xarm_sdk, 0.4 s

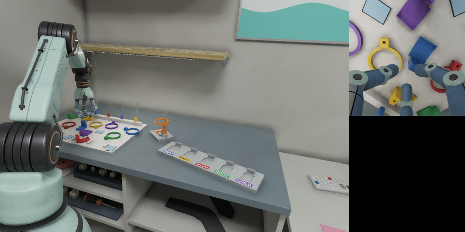R 503 289 75, 0 0 -100, -24 97 0, 28, tips 0 -22 147, 19 10 147, -19 10 147. Base. Camera -365 -470 487, 89 28 -35, 31 -95 4
arm.set_servo_cartesian([502.7, 288.8, 74.6, -179.8, -0.3, -166.2])
arm.set_gripper_position(167)
arm.move_thumb(0.0, -22.3, 146.6)
arm.move_index(19.0, 10.5, 146.7)
arm.move_middle(-19.1, 10.5, 146.7)
base.move(0.0, 0.0, 0.0)

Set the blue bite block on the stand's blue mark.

arm.set_servo_cartesian([495.1, 299.0, 53.7, -179.7, -0.3, -166.1])
arm.set_gripper_position(170)
arm.move_thumb(0.0, -22.4, 146.6)
arm.move_index(19.3, 10.7, 146.8)
arm.move_middle(-19.3, 10.7, 146.9)
